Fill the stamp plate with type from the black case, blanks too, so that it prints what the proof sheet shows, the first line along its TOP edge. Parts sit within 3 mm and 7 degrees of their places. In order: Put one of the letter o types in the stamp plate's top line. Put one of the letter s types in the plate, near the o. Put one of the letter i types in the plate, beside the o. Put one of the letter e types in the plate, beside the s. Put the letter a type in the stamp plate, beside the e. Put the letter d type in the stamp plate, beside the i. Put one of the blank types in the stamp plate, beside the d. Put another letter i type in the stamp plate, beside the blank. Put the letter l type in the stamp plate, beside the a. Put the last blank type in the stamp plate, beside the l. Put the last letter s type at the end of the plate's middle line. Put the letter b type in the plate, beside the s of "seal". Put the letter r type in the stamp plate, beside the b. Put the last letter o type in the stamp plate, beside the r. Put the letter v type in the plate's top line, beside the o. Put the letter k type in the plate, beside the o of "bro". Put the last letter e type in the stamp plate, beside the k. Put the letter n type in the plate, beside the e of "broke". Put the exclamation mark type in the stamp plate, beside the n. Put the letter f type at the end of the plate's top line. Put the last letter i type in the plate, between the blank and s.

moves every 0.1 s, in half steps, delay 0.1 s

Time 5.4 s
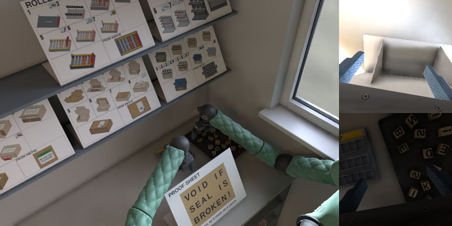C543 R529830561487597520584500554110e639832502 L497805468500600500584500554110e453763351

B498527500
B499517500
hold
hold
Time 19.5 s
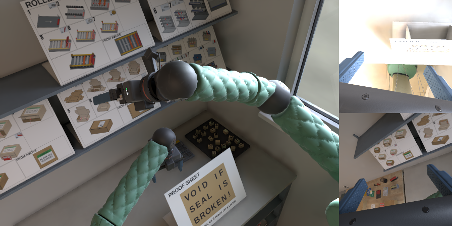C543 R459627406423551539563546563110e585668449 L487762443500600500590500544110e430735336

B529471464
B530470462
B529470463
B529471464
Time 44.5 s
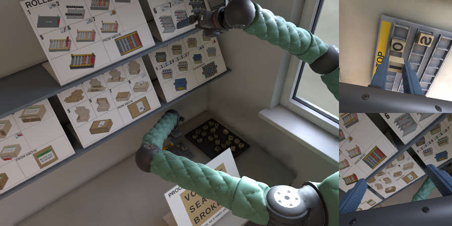C543 R513627496438551560578546542110e646668499 L488848562500600500555500417025e470742445

L503524500
L502524497
L502522497
L501514498
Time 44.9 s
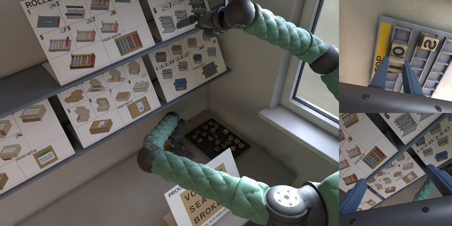C543 R513627496438551560578546542110e646668499 L489853562500600500555500417025e471745446

L502508497
L502504497500500500511
hold
hold
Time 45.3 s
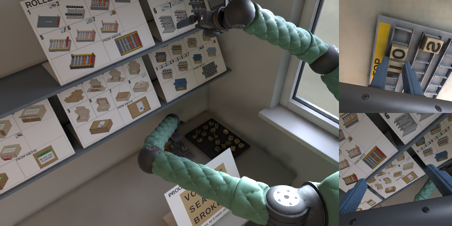C543 R513627496438551560578546542110e646668499 L489856562501600500555500417025e472746447

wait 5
L504494498
hold
hold
hold
L501488498e513502519
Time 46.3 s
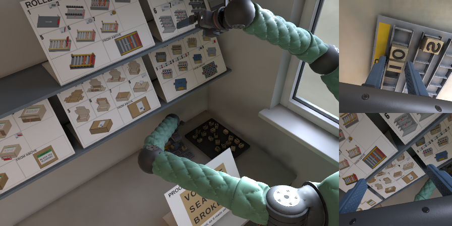C543 R513627496438551560578546542110e646668499 L489856562501600500555500417036e472746447

L504476498
L507462500
L513454502500502503500
L534450507499508502500
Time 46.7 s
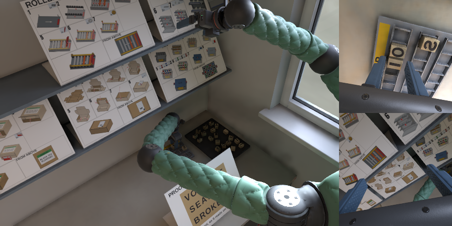C543 R513628496438551560578546542110e646668499 L489853562501600500555500417036e471744447

L560454512500514500500
L590462521500520500500e531496546
L612470524500524500500e541498560
L626484529500528500500e551508567
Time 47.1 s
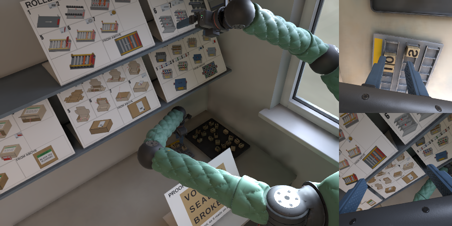C543 R513627495438551560578546542110e646668499 L500844565500600500547500412036e473740450

L626492532500530500500e557516569
L629500536500530500500e567522576
L628508540500530500500e574528579
L619514546500528500500e583530580
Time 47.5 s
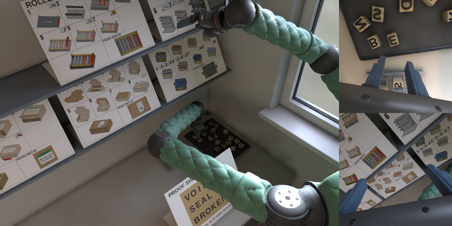C543 R513628496438551560578546542110e646668499 L527843572500600500527500404036e483740462

L609520547500526500500e585534574
L591522541500522500500e580534563
L566524531500516500500e568534550
L540514520502510501500
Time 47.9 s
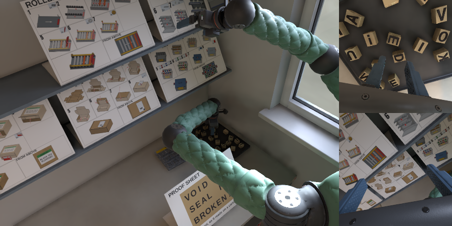C543 R513628496438551560578546542110e645668499 L550847582500600499508499400036e498744476

L519510508
hold
L504498498
hold
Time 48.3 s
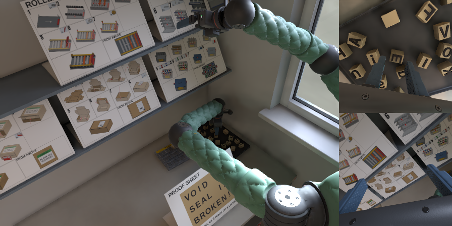C543 R513627495438551560578546542110e645668499 L555851586500600500503500400036e503746480

hold
hold
hold
L500496497
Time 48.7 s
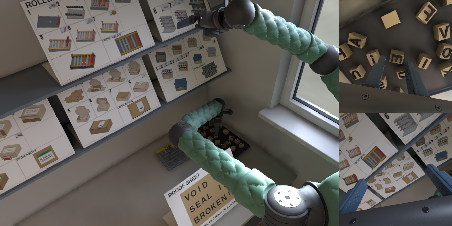C543 R513627496438551560578546542110e645668499 L556851586500600500503500400036e503746480

hold
hold
hold
hold
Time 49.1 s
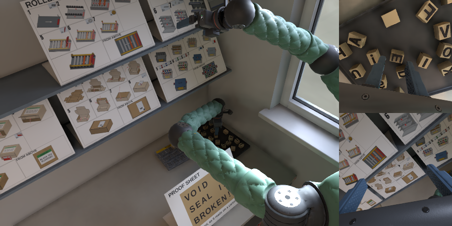C543 R513627496438551560578546542110e645668499 L555851586500600500503500400036e503746480

hold
L505510496
L506524495500498500500
L505530493
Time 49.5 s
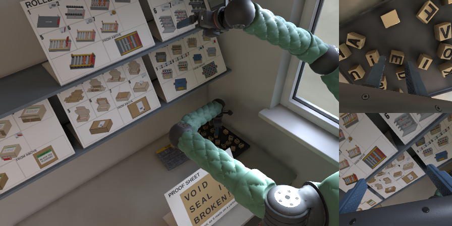C543 R513627496438551560578546542110e645668499 L556852585500600500503500400036e503747480

L502526497500498500500
L501518498
L504510498500500500464
hold
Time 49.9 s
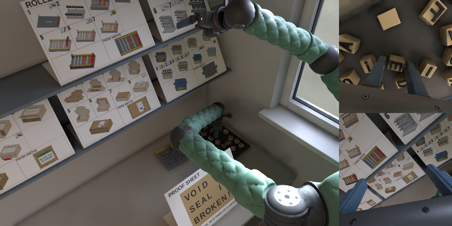C543 R513628496438551560578546542110e645668499 L556858585500600500505500400036e504751480

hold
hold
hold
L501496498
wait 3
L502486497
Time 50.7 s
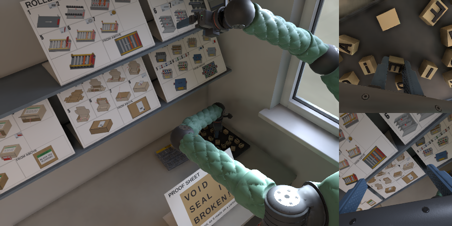C543 R513627496438551560578546542110e645668499 L556859585500600500505500400025e504751480

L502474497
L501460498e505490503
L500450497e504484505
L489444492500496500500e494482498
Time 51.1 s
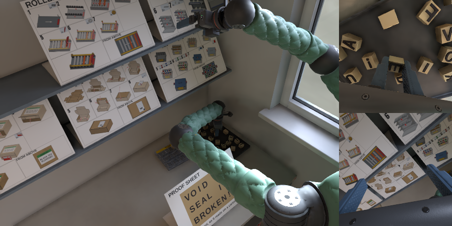C543 R513627496438551560578546542110e645668499 L556853585500600500504500400025e503749480

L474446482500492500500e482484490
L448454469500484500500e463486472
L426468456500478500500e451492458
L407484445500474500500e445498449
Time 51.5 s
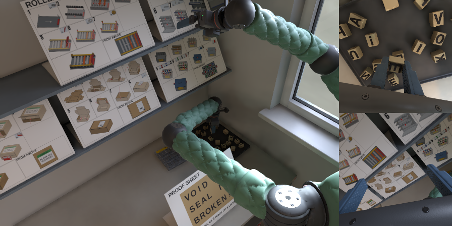C543 R513627496438551560578546542110e645668499 L547843580500600500513500401025e496742475

L395492441500470500500e444500444
L386498436500468500500e441504437
L389502435500468500500e445506435
L394508438500470500500e453510438
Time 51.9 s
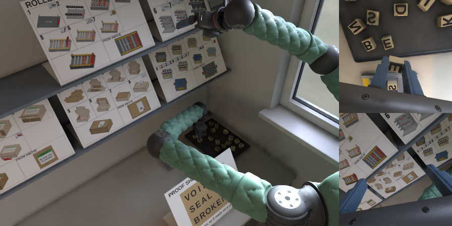C543 R513628495438551560578546542110e645668499 L527843569500600501532501405025e481739460

L396512442497472500500e461512441
L419514451497478500500e476514461
L439510465500482500500
L463508477502488501500
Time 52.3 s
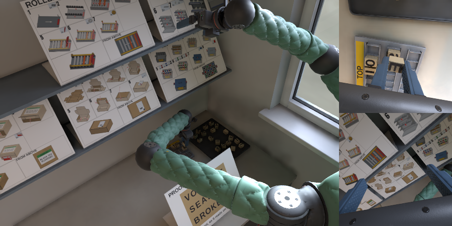C543 R513627495438551560578546542110e646668499 L506846558500600500550500414025e470740446

L486506488
L496502495499498502500
hold
hold
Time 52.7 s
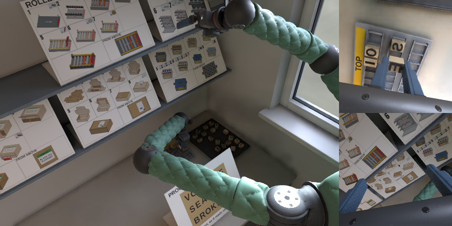C543 R513627496438551560578546542110e646668500 L500848555500600500555500417025e468740442

hold
L501506498
L503518500
L503526500
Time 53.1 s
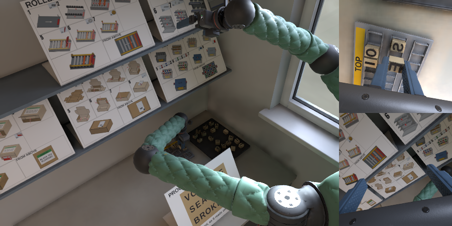C543 R513627496438551560578546542110e646668499 L500848555500600500555500417025e468741443

L502524501
L503522500
L504516498
L502508497
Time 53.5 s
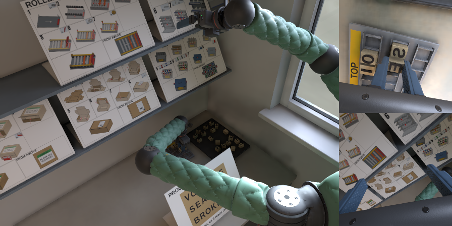C543 R513628496438551560578546542110e646668499 L500855555500600500555500417025e470744444

L502502497500500500511
hold
hold
hold
hold
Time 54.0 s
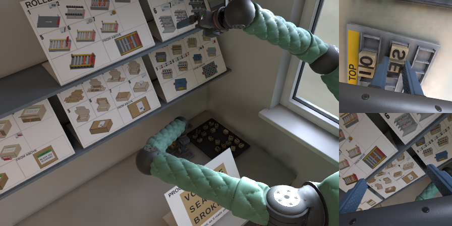C543 R513627496438551560578546542110e646668499 L500856555500600500555500417025e470745444

hold
hold
L503496500
hold
hold
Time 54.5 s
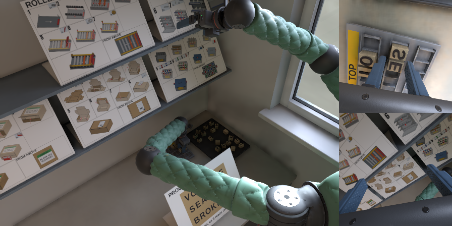C543 R513627496438551560578546542110e646668499 L500856555500600500555500417036e470745444

hold
L502488497e508502510
L502478497e506496509
L506464499e504494505
L516456499500504500500e506492512
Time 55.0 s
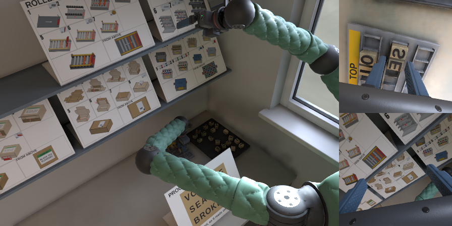C543 R513628496438551560578546542110e646668499 L500855555500600500555500417036e470743444

L534452504500510500500
L556450514500514500500
L580462529500520500500
L596472545500528500500e549504570
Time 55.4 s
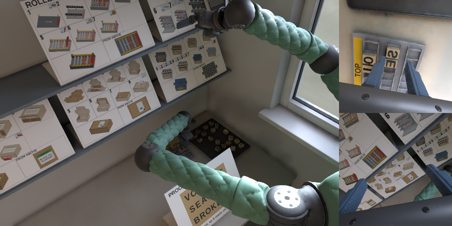C543 R513627495438551560578546542110e646668499 L507846557500600500550500413036e470740445

L603484559500530500500e562508582
L601492568500530500500e574518590
L599496574500532500500e582522592
L596496579502532501500e591526593
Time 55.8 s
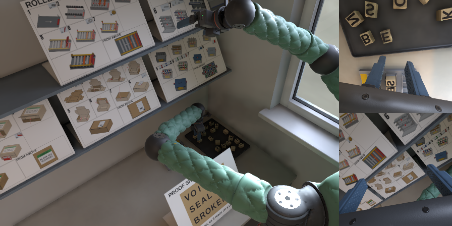C543 R513627496438551560578546542110e646668499 L527842569500600500531500405036e481740460

L590498585502532501500e600530591
L584506586502532501500e608536590
L578514588502532501500e617542587
L569518587500528500500e625546580
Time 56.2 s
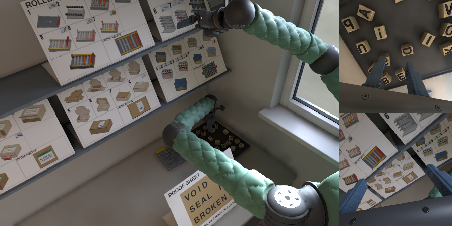C543 R513628496438551560578546542110e645668499 L546843588500600500506500400036e499743478

L552522573500522500500e615548563
L537522555503518500500e596546547
L520516531503510500500
L510510514502506501500
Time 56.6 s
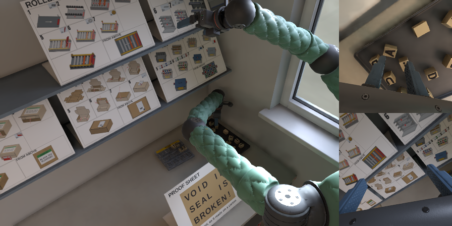C543 R513627496438551560578546542110e645667499 L558849604500600499489499401036e519749490

L500502503
L501498498502500501500
hold
hold
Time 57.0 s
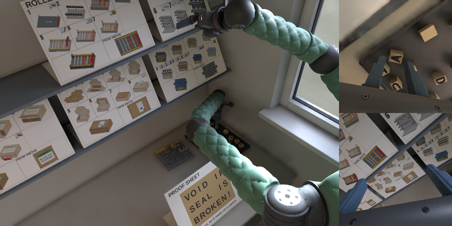C543 R513627495438551560578546542110e645667499 L559850606500600500486500401036e522751491

L504510498500498500500
L502522497
L503528495502498501500
L503526495
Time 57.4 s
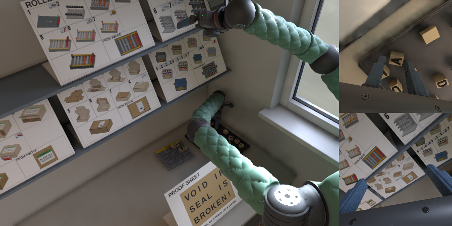C543 R513627496438551560578546542110e645667499 L559853606500600500487500401036e523753492

L502520497
L501510498500500500464
hold
L502498497
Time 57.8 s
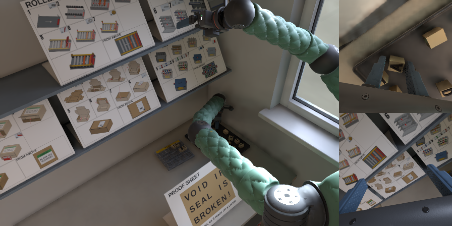C543 R513627496438551560578546542110e645667499 L559858606500600500487500401036e525756492

hold
hold
hold
L502486497
L502476497
